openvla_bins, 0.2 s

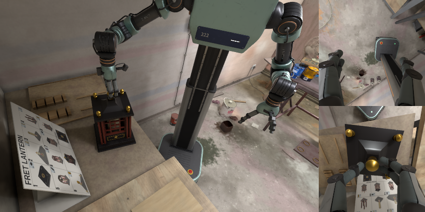R -222 -63 815, -11 74 67, 48 63 -61, 36, tips 0 -27 145, 12 26 147, -12 26 146. L 481 96 892, -11 73 67, -96 -26 13, 126, tips 0 75 145, 12 -74 147, -12 -74 147. Base. Camera 1669, 11 -74 -67

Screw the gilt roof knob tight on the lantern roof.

128 129 128 137 67 72 72 128 128 128 128 128 128 128 128 128 128 128 128 128 128 128 255 128 128 128 128 128 128 128 128 128 128 128 128
